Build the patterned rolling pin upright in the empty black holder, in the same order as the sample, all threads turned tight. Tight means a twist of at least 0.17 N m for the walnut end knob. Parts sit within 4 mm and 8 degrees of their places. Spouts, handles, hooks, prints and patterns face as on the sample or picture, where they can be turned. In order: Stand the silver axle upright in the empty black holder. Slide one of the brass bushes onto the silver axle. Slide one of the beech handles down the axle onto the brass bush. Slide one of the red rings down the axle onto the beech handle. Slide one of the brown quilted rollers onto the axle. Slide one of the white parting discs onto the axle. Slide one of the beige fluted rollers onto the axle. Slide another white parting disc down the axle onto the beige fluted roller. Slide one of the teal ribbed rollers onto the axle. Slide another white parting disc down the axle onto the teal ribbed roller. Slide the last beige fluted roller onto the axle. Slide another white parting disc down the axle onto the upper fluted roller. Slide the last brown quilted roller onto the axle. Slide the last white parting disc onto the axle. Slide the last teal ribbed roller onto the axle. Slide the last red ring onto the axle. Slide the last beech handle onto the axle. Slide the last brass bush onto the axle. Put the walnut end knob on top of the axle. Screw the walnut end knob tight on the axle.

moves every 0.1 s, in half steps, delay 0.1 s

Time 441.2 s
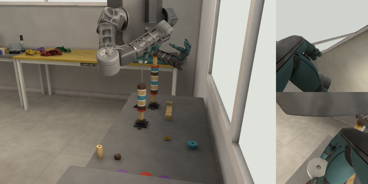C520 R510569578460591496493502600027t515518624i515576626m506544566r490541559e470555503 L564550613433437461433529568096t515512623i521394624m504394625r487393622e518569708

R496504499
R500506500
R500506500
R500504500
R500504500
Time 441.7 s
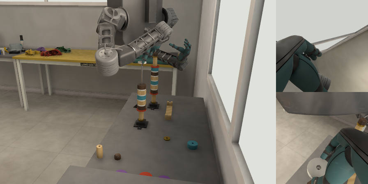C520 R510570578460591496493502600027t515518624i515576626m506544566r490541559e469555503 L564550613433437461433529568096t515512623i521394624m504394625r487393622e518569708

R500504500
R500504500
hold
R500504500
R500506500
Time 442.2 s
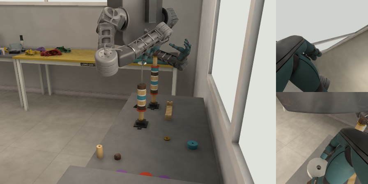C520 R510571578460591496493502600027t515518624i515576626m506544566r490541559e469556503 L564550613433437461433529568096t515512623i521394624m504394625r487393622e518569708

R500508500
R500506500
R500504500
hold
hold
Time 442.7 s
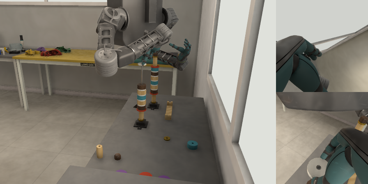C520 R510572578460591496493502600027t515518624i515576626m506544566r490541559e468556504 L564550613433437461433529568096t515512623i521394624m504394625r487393622e518569708

R500510500
R500522500
R500538500
R500552500498500499500
R500566500
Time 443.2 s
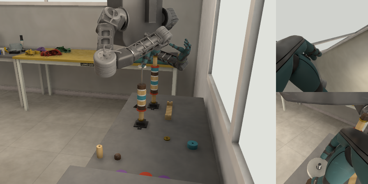C520 R510579578460591495493502600027t515518624i515576626m506544566r490541559e465559505 L564550613433437461433529568096t515512623i521394624m504394625r487393622e518569708

R500576500
R500572500
R500562500
R500550500
R500538500
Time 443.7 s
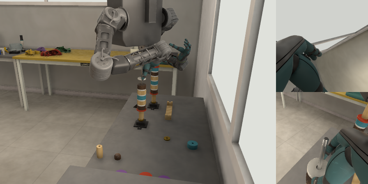C520 R509597578460591495493503600027t515518624i515576626m506544566r490541559e460563508 L564550613433437461433529568096t515512623i521394624m504394625r487393622e518569708

R500524500
R500512500
hold
R500502500
hold
